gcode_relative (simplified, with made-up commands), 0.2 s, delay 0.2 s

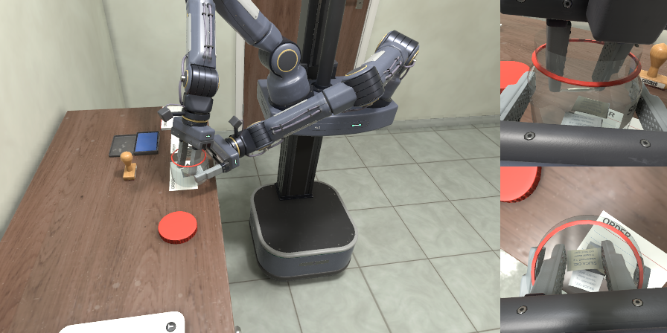R 393 -514 71, 25 -23 -94, -78 -62 -5, 35. L 383 -505 63, 41 -91 -9, -91 -42 0, 95. Camera 1092 -479 630, -76 15 -63, 16 99 3

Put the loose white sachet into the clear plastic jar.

T1 G91 G1 X-0.2 Y-0.4 Z-0.4 A0.0 B0.0 C0.0 S39.3
T2 G91 G1 X0.0 Y-0.1 Z0.0 A0.0 B0.0 C0.0 S86.3
